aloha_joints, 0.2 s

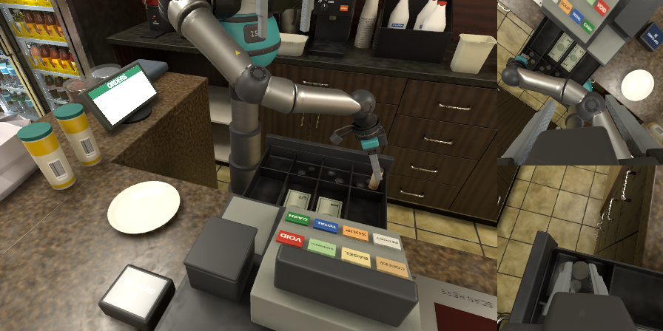R joints 58 -12 -88 58 -132 58 -158, 417 228 77, 26 32 -91, 81 -59 2, 24. L joints 120 8 -83 84 -61 102 -98, 334 -64 482, 0 0 -100, 0 -100 0, 80. Torso joints 450. Camera 831 -370 628, -70 32 -64, 43 90 -1
[2.088, 0.131, -1.451, 1.475, -1.068, 1.786, -1.709, 1.00, 1.004, -0.217, -1.544, 1.006, -2.296, 1.013, -2.757, 0.30, 0.450]

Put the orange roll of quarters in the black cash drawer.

[2.086, 0.133, -1.451, 1.474, -1.068, 1.786, -1.712, 1.00, 0.991, -0.227, -1.553, 0.977, -2.298, 0.991, -2.766, 0.01, 0.450]
